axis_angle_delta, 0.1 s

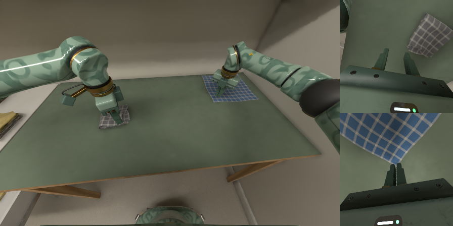R 662 -262 849, 3 0 -100, -62 -78 -2, 5. L 456 194 921, -1 0 -100, 90 43 -1, 40. Base. Head 0 50. Camera 195 0 1252, 64 0 -77, 0 -100 0

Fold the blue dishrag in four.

right position: 0.9 -0.2 -1.2; rotation: 0.04 0.69 -0.72 1.4; gripper: 0.7
left position: 0.0 0.0 0.0
base: 0.0 0.0 0.0
